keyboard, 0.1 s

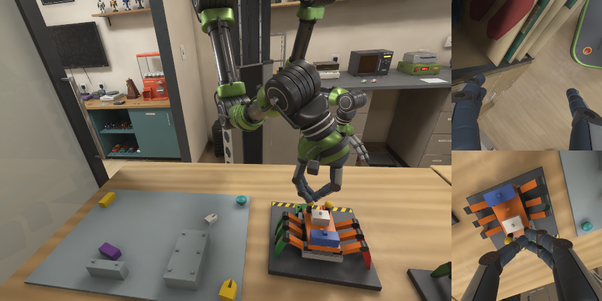R 164 331 375, -4 100 2, -89 -5 45, 0, tips 0 -6 146, 12 5 147, -12 6 147. L 474 514 803, 19 91 -38, -40 42 81, 126, tips 0 75 145, 12 -74 147, -12 -74 147. Base. Camera 1312, -4 48 87, 100 8 0

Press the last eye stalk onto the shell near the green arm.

R> f1 thumb 0 6 -4 index 0 -5 -3 middle 0 -5 -3
